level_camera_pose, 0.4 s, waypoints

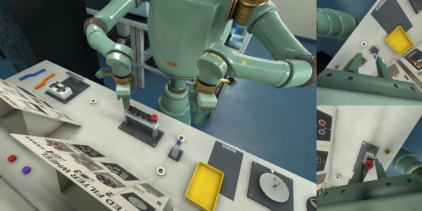R -106 490 471, 0 100 1, -10 -1 100, 31. L 156 430 370, -1 100 -1, 1 -1 -100, 42. Base. Camera 642, 4 73 69, 100 -5 0
R474622368500600501490499600031 L539607342499600499501499400042 B500500500

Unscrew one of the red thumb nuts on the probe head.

R473622368501600500570500571031
